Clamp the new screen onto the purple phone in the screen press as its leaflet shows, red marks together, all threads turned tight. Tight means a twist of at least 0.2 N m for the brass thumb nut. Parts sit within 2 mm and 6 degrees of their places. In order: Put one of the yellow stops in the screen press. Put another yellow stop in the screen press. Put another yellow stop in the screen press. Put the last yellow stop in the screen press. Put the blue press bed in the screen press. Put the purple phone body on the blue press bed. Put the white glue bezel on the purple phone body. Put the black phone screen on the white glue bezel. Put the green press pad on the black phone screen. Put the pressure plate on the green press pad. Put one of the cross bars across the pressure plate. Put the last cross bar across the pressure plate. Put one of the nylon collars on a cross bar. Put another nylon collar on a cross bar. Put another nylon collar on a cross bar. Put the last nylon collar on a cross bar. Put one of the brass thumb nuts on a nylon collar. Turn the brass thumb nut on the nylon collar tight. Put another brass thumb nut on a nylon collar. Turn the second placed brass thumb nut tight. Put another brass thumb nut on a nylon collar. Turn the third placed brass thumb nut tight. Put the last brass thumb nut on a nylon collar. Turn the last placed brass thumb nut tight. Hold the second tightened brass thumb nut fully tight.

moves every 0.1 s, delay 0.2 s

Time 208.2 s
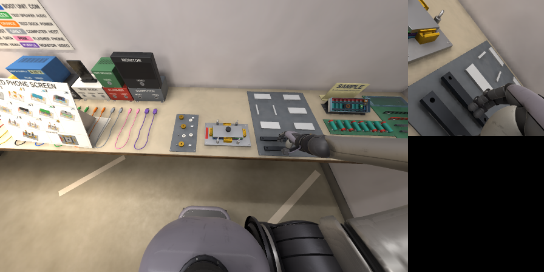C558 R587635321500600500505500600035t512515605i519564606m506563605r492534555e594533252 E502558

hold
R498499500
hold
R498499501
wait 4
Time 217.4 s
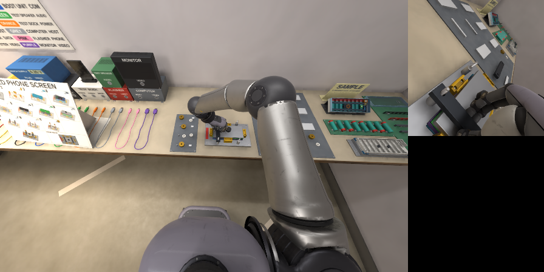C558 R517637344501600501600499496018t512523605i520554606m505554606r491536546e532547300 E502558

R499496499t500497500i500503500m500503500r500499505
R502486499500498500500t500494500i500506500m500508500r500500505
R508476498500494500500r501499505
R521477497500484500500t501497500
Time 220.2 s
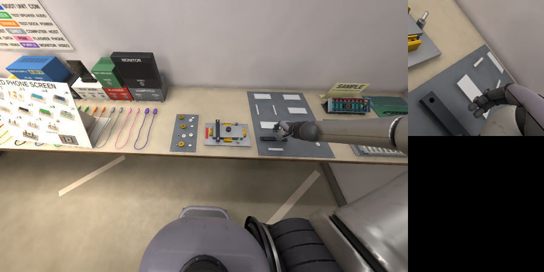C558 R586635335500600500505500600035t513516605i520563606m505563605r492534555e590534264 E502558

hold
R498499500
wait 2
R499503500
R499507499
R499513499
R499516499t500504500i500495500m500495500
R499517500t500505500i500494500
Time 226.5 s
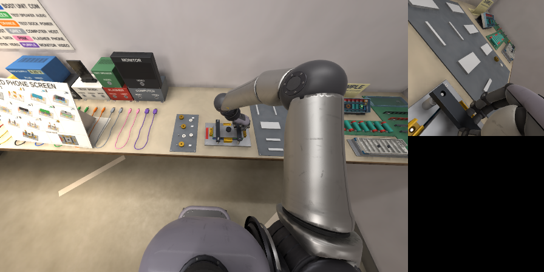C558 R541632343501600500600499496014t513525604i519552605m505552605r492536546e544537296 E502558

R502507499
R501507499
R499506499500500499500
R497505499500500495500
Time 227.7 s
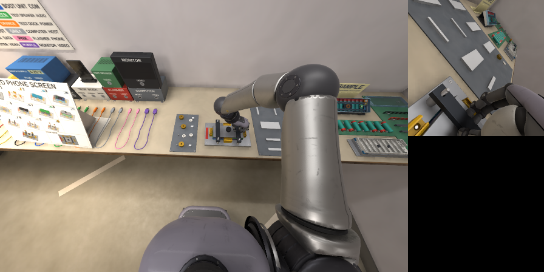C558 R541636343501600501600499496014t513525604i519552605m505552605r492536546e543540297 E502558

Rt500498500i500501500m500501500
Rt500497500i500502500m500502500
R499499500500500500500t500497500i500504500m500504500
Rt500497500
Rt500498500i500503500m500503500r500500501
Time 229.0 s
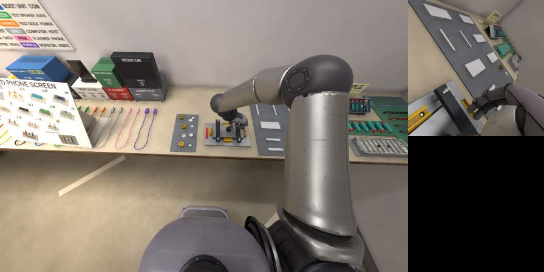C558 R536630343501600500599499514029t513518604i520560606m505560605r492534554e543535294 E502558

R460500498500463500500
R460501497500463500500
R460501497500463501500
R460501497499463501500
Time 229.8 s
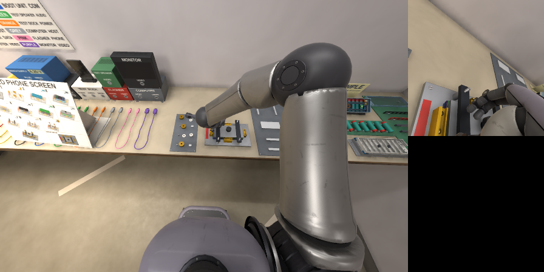C558 R511630343500600500559500581030t513518604i520560606m505561605r492534556e535529291 E502558

R458503498500465500500
R455507498500470500500
R452511498500476500500
R454514498500485500500
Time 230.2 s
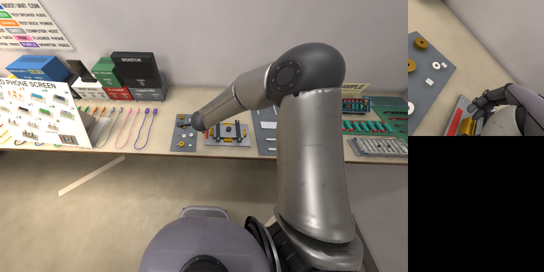C558 R498631342501600500523500597030t513518604i520560606m505561605r492534556e533529291 E502558

R460514498500491501500
R473511498
hold
hold
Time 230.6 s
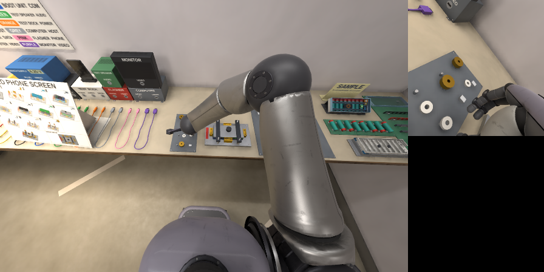C558 R485635342501600500506500600030t513518604i520560606m505561605r492534556e527534293 E502558

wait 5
R501500500
hold
hold
hold
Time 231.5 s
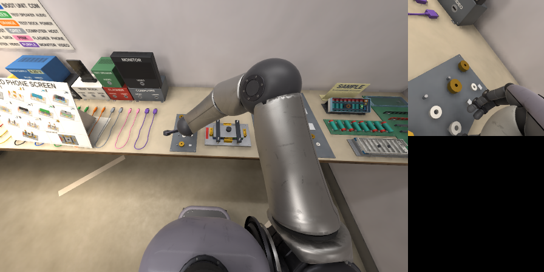C558 R482636342500600500505500600030t513518604i520560606m505561605r492534556e525536294 E502558

R500503499
R499507498
R499514498
R499518499
R500517499
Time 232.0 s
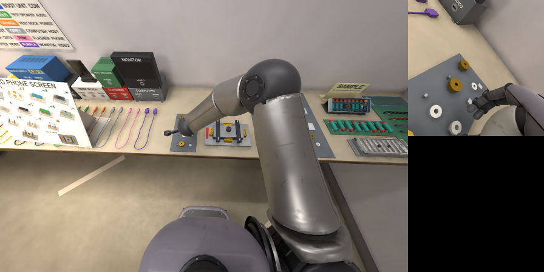C558 R483637342500600500505500600030t513518604i520560606m505561605r492534556e525536294 E502558

R500514499t500504500i500494499m500497500e500512506
R500508499t500505500i500493499m500496500e502508505
hold
R500501500t500504500i500496500m501496500
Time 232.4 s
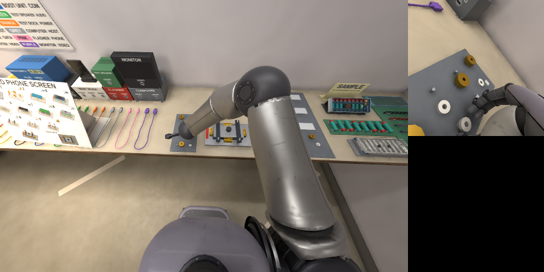C558 R483642342500600500505500600028t513519604i520559606m505560605r492534556e524540296 E502558

Rt500504500i500496500m501496500
Ri500496500m500496500
Rt500504500i500496500m500496500
Rt500499500i500501500m500496500
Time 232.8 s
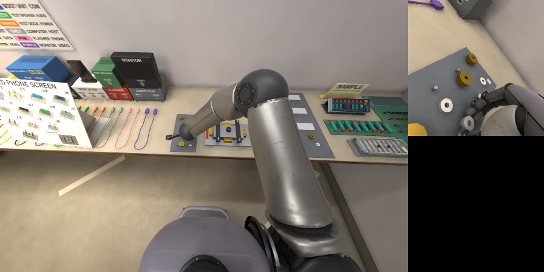C558 R483644342500600500505500600016t513524604i520552605m506555605r492534556e524542297 E502558

Ri500501500m500496500
Rt500502500i500499500m500501500
Rt501508498i500496499m500500499r500500499
R500493499t501511498i499495499m500498499r500500497
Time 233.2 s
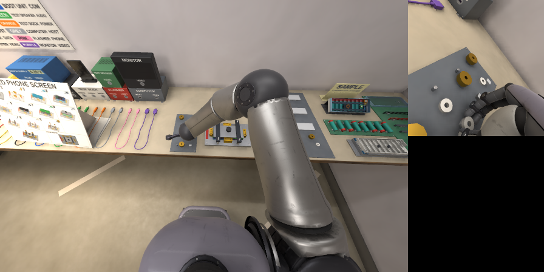C558 R483644342500600500505500600014t513524605i520551605m506551605r492534556e524542297 E502558

R500481499t501509498
R503468501i499495499m499496499
R509458504t500507498m499495498r500500498
R521459510r500500498
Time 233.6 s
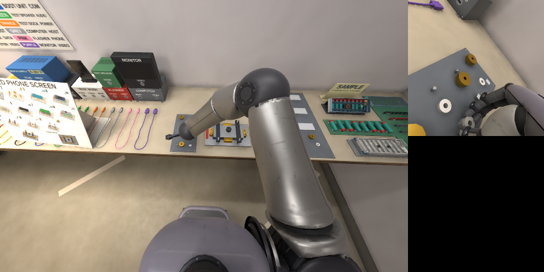C558 R483642342500600500505500600011t513527604i520550606m506552605r492534553e525540296 E502558

R535468517i499495498r500500498
R547480523t501508497r500500498
R554490526r500500498
R558496527t501509497r500500498
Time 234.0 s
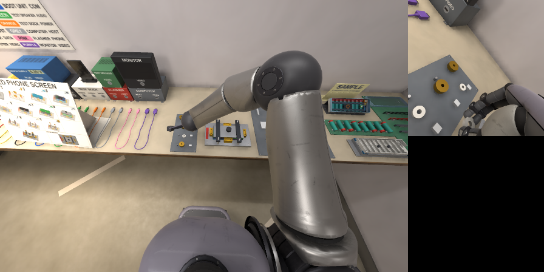C558 R488630344500600500505500600010t513527604i520549605m505551605r492534551e531532292 E502558

R558498528t500509498m500495498r500501498
R552502525
R541507519t500510497
R527509512r500501499
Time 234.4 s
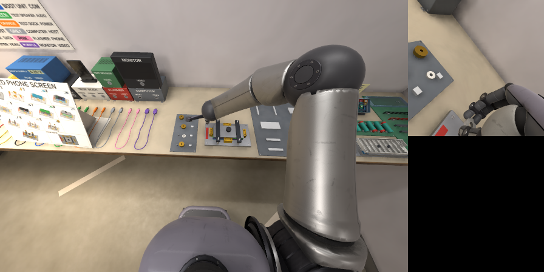C558 R506628353500600500505500600009t513528604i520548605m505551605r492534548e542530292 E502558

Rm500494498
R506503502
R502500500500501499500
hold
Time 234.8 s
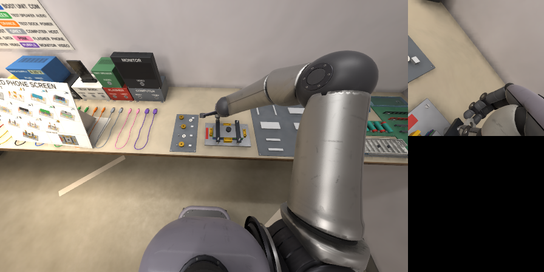C558 R516630358500600500505500600009t513528604i520548605m505552605r492536547e548533292 E502558

hold
Rt499509497m500494497
hold
R497500498503500499500
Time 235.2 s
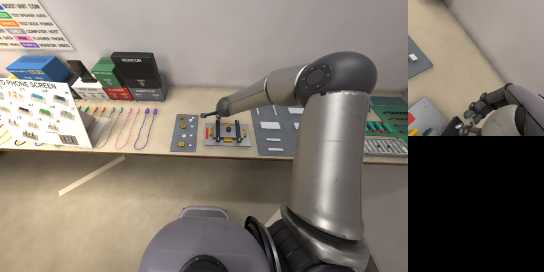C558 R517630358500600500505500600009t513528604i520548605m505552605r492536547e548533292 E502558

R495501497505500498500
R495502497505500498500
R497503498
R498507499502499500500
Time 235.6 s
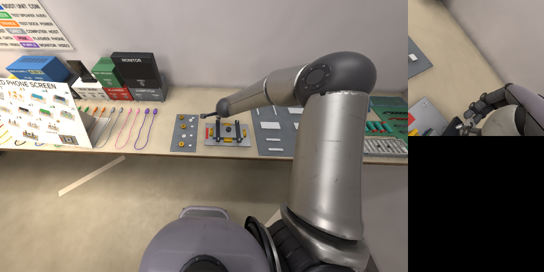C558 R517631358501600502506498600009t512528604i520548605m505552605r492536547e547533293 E502558

R499510499
R499509499
hold
hold
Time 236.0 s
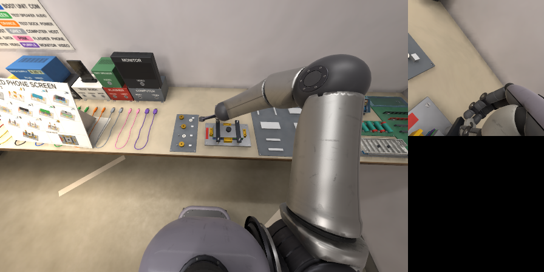C558 R516633358502600505505495600009t512528604i520548605m505552605r492536547e548535294 E502558

hold
hold
hold
hold
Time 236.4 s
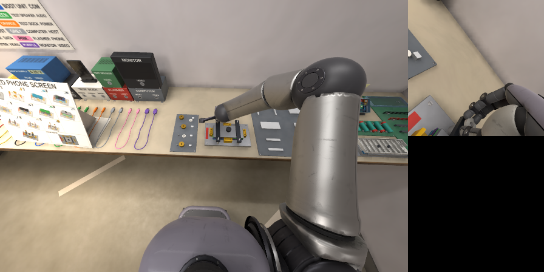C558 R516634358502600505505495600009t512528604i520548605m505552605r492536547e548536294 E502558

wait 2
Rt499504499i500498500m500496499
Rt500499500i500499500m500499500
Rt500498500i500501500m500501500
Rt500497500i500503500m500503500
Rt500497500i500505500m500504500
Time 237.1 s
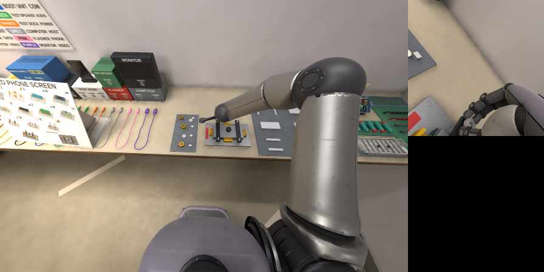C558 R516634358502600505505495600011t512527604i520548605m505552605r492536547e548536294 E502558

Rt500494500i500508500m500505500r500499502
Rt500493501m500503500r500499504
Rt501493501r500498505
Ri500502500r500499505
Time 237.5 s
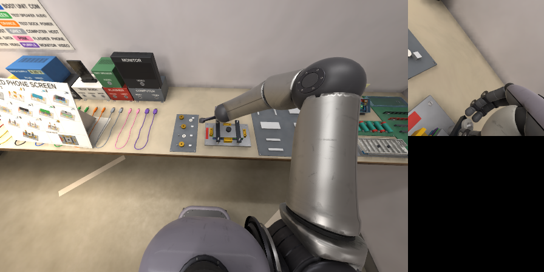C558 R516634358502600505505495600020t512524604i520555605m505557605r492535548e548536294 E502558

Rt501495500r500499504
Rr500500503
hold
hold
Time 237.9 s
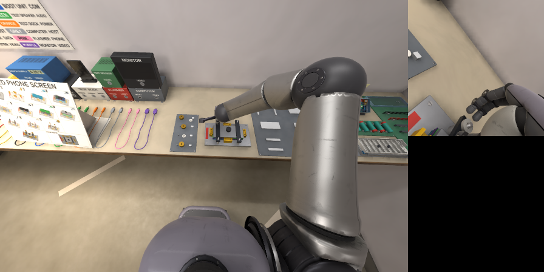C558 R516634358502600505505495600026t513519604i520558605m505558605r492533554e548535294 E502558

Rt500498501
Rt500499501
hold
R499499499
R499490500t500499500
R499481500
R499480500t500501500
Rt500502500
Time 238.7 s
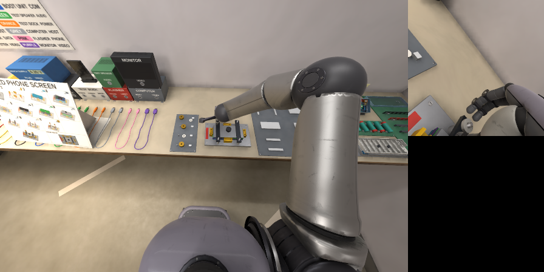C558 R516633357502600505505495600027t513519605i520558605m505558605r492534555e548535294 E502558

hold
hold
hold
hold
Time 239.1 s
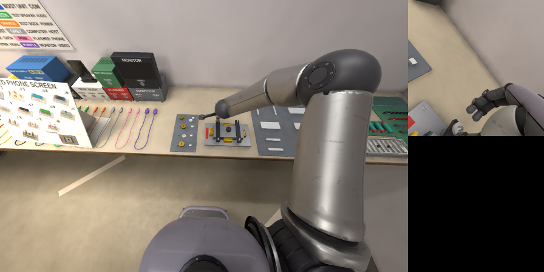C558 R516629358502600505505495600025t513520605i520558605m505558605r492534555e547532292 E502558

Rt500497500i500505501m500497498
Rt499488501i498515502m500486488
Rt500477500i497524500m500479472
Rt500474499i496525498m500485468
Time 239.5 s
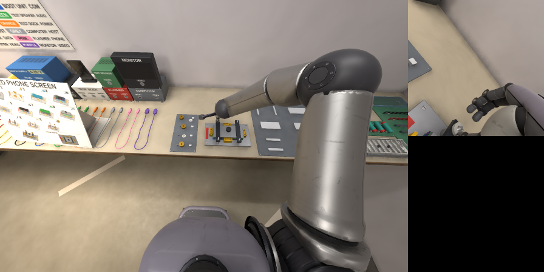C558 R516629358502600505505495600027t513519605i520561606m505556604r492534555e547532292 E502558

Rt500480498i494516497m501493472
Rm501498486
hold
Rm500500496
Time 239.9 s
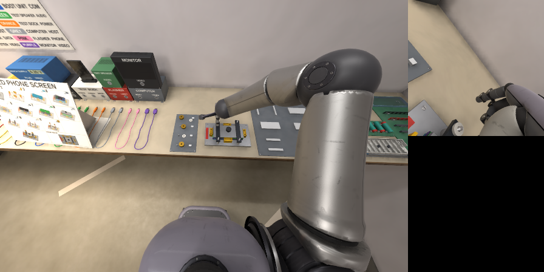C558 R516629358502600505505495600058t513492604i514588604m505537567r492534555e547532292 E502558

Rt500506501i500497501m500501497
R496499500500498500500t500511499i500490499
R491499502500495500500t500515493i500489496
R485500503500492500500t500514487i500487488
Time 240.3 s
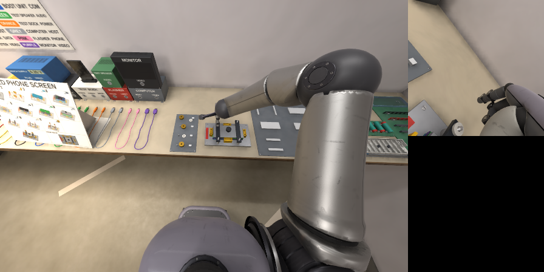C558 R516629358502600505505495600056t512493604i513587605m505536562r492534555e547532292 E502558

R481500505500489500500t500510489i500490488
R478501505500487500500t501510493i501490492
R476501506500485500500t501509497i501490497
R474501507500484500500t500502499i500499499
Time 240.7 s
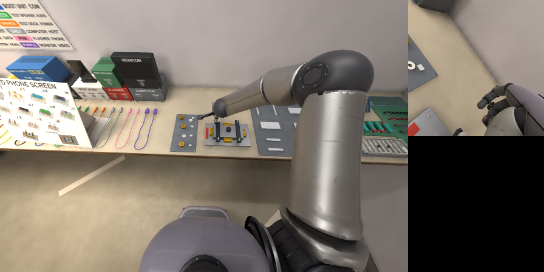C558 R512629359501600505496495600030t513510592i513569593m505537562r492534555e546532292 E502558

R474501507500484500500t500504499i500496499m500500498r500500498
R473501507500484500500t500502500i500497500m500500501r500500501e486506504
R474501507500484500500m500500501r500500501
R474503507499485500500t500499500i500499500m500500501
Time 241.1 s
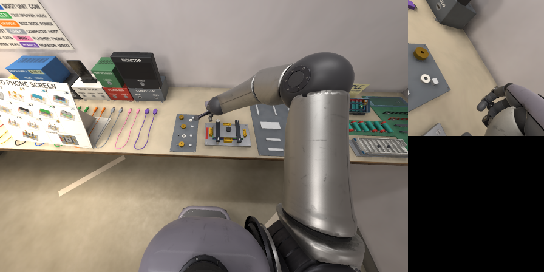C558 R504629361501600505479495598021t513516590i513563591m505537561r492534554e542534294 E502558

R473504507499486500500t500501499i500497499m500500499r500500499e464505501
R472507507498488500500t500501500i500499500m500500499r499500500e475512505
R471509508498490500500t500501500i500498500r500500499
R473512508498492500500i500501500m500500501r500500501
